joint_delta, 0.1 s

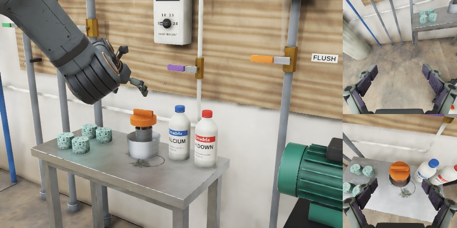R joints 7 34 88 5 -59 -138, 588 -501 259, 58 -42 -69, -59 -81 0, 106. L joints -35 48 115 64 -18 136, 438 267 226, 73 -40 -56, -59 -78 -22, 106. Torso joints 728. Camera -562 -393 543, 93 -20 -30, -21 -98 0

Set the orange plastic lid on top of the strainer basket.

done
